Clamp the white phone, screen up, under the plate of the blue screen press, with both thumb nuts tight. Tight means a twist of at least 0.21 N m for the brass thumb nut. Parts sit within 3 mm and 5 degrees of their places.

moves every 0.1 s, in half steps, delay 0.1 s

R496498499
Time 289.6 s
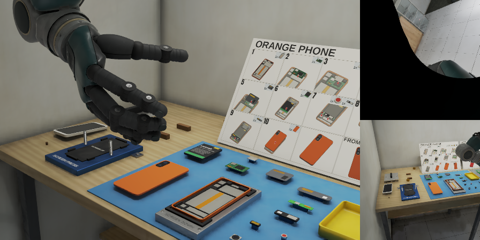C518 R495528369597520486480536409096t515488623i521606624m504606625r487607622l472604602e486456352

hold
Ri501500500r500489501l500498501
Ri502500500m501500500r500458494l502476507
Rm502500500r502436467l506446496
Rr503448447l507438468
Ri501500500r502475456l504461454
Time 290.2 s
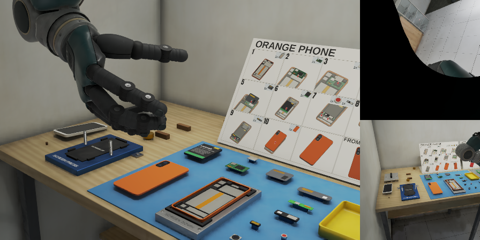C518 R495527369597520486480536409096t515488623i523605624m505606625r488564615l474578609e486456352

Rl502488462
hold
Rr500501495l501500494
R498502499r500500498l500500498
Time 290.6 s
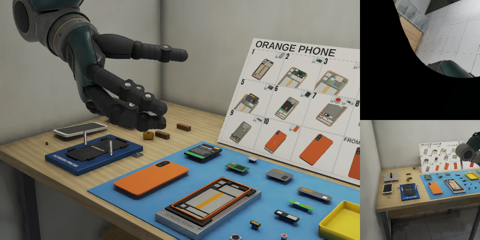C518 R495527369597520486480537409096t515488623i524605624m506606625r490539571l479539562e486456352

R498512499r500500498l500500499e500514500
R496524499r500500498e501526498
R497536497r500500498e501538498
R497546497e500546500
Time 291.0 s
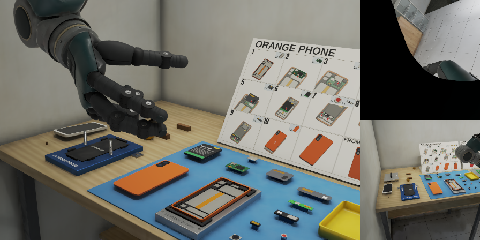C518 R495530369597520486480536409096t515488623i524605624m506606625r490539568l479539560e486459353

R496558499r500501499e499556504
R498556499e499554502
R498550499e500552500
R496544499e501548498
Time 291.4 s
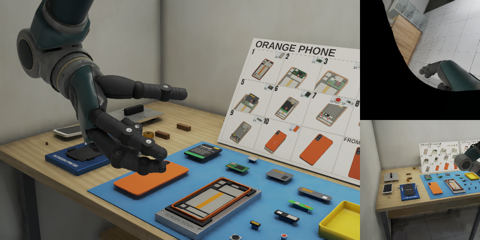C518 R495541369597520486479536409096t515488623i524605624m506606625r490540566l479539560e485469353

R496546499e500550500
R496546499e500548500
R498548499e500550500
R496548499e500550500
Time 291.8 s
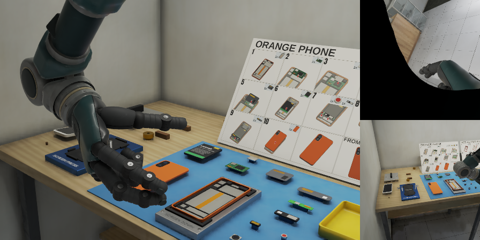C518 R495551369597520486479536409096t515488623i524605624m506606625r490540566l479539560e485479353

R496548499e501550498
R496546499e501548498
R498544499e501546498
R498544499e500544500
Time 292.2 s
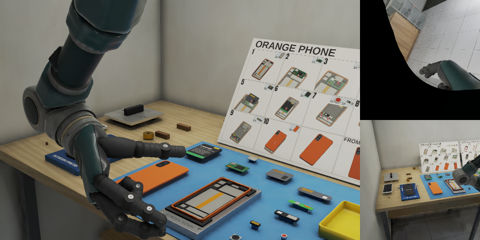C518 R494561369597520486480536409096t515488623i524605624m506606625r490540566l479539560e485489353

R498538499e501542498
R496528499e503536493
R497514497e503522493
hold
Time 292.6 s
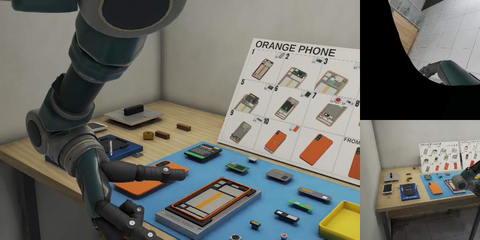C518 R495569369597520486480536409096t515488623i524605624m506606625r490540566l479539560e486497353

hold
hold
hold
B500499501
B501496506
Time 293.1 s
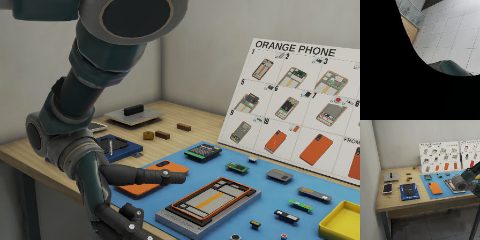C518 R495570369597520486480536409096t515488623i524605624m506606625r490540566l479539560e486498352

B503491515
B505484527
B507477538
B509470549
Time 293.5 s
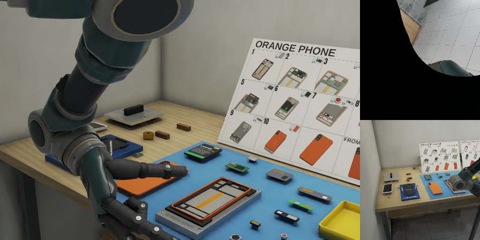C518 R496570375598520491484537408096t515488623i524605624m506606625r490540566l479539560e488498357

B511465557
B513461565
B515457572
R496498500 B517454578
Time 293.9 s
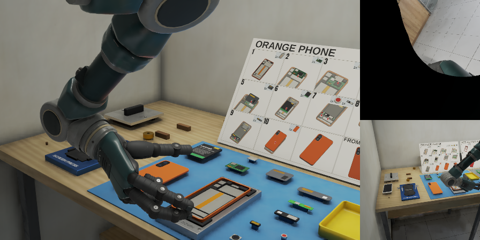C518 R501570397598520507500537407096t515488623i524605624m506606625r490540566l479539560e495498376

B518451582
B518450584
B518449586
B518450585
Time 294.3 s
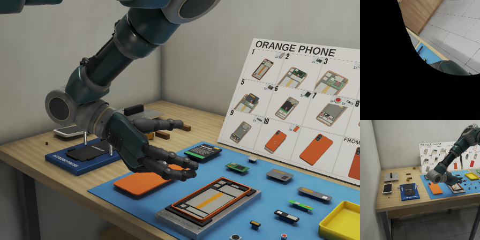C518 R500570430593520530521536409096t515488623i524605624m506606625r490540566l479539560e499498407

B518451583
B517453580
B516455575
B514459569
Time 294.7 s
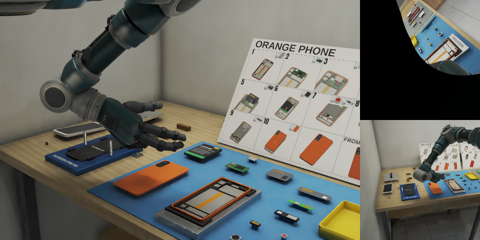C518 R492570460584520551542536417096t515488623i524605624m506606625r490540566l479539560e496498438

B512464561
B510469553
B508474544
B506480533
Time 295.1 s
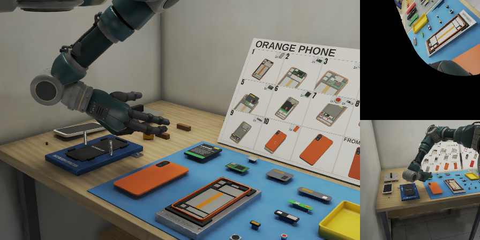C518 R481570481574520564555536425096t515488623i524605624m506606625r490540566l479539560e489498461

B504486522
B502493511
hold
hold
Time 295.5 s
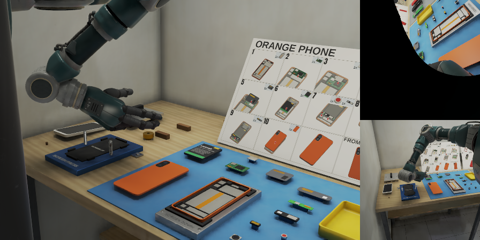C518 R477570487570520568559536428096t515488623i524605624m506606625r490540566l479539560e485498470

hold
hold
hold
hold
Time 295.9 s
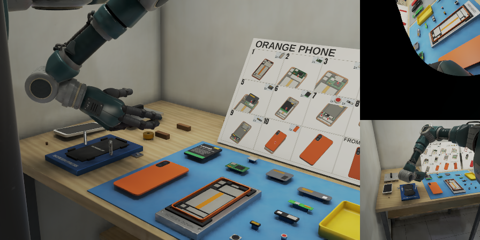C518 R477570487570520568559536428096t515488623i524605624m506606625r490540566l479539560e485498470

hold
R499484508502504512500t500501500i500497501m500499500
R496472520502506522500t500506501i500492501m500493500
R495464530505510536500t500511501m500488500
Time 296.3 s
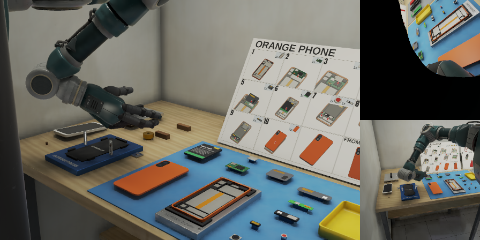C518 R477568489571523567556540427096t515488623i524604625m506606625r490540566l479539560e486497470

R490464530506510543500t500508501i500495500
R483470528509512549500t500506500i500496500m500495500
R477480525512512550500t500504501
R471490525516514552500t500511501i500494501m500496500r500500498l500500498
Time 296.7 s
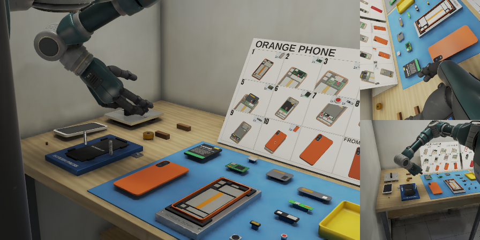C518 R474563495566542563535557426081t515499624i524596625m506595625r490540566l479539560e498491465

R467498524519518550500t500501500i500499500m501500500r500500501l501500500
R463504522520522547500t500498500r500500501
R463508522521524545500t500494499m500502500r500500501l500500501
R463510524522528543500
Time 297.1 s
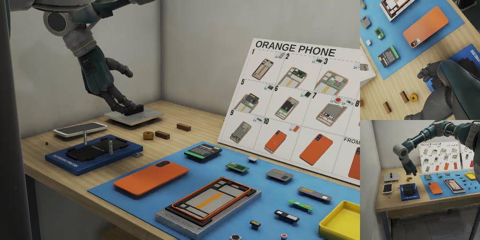C518 R467563500557555560502573431078t515501625i524593626m507594625r490540566l479539560e505491461

R464510525521532540500
R464512525519534538500
R464514525518536537500
R467514524516540534500e503498497
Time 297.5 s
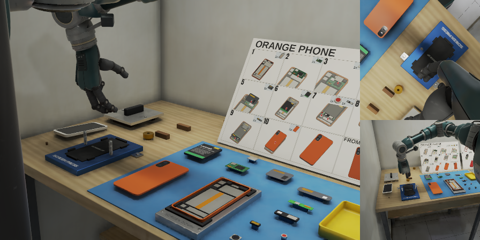C518 R459566505554563556466577446080t515499624i524594626m506594625r490540566l478539560e507492459

R469514524516542534500
R469514524515542534500
R469516524513542533500
R469516524509544532500
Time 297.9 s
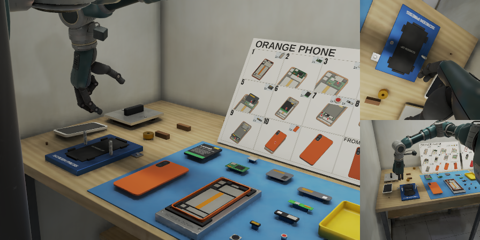C518 R453570510554571546436570468080t515499624i524594626m506594625r490540566l478539560e508492459

R471518525508544533500
R471518523506544533500
R474518522505546532500
R474520522503546531500
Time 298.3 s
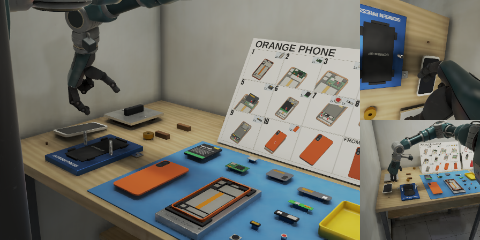C518 R446574515550581532416554495080t515499624i524594626m506594625r490540566l478539560e507494460

R474520522502546533500
R475520520502544533500
R477520521500544532500
R479522520498544532500e494506504
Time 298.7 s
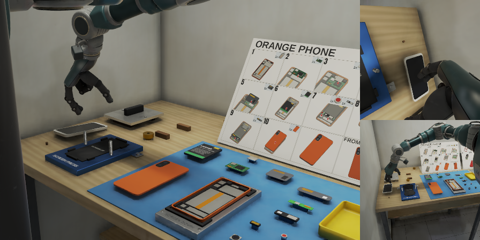C518 R441579519538591518409534524080t515499624i524594626m506594625r490540566l478539560e506496460

R481522520496546533500
R481520520496544533500
R483520517496544533500
R486518514495538530500
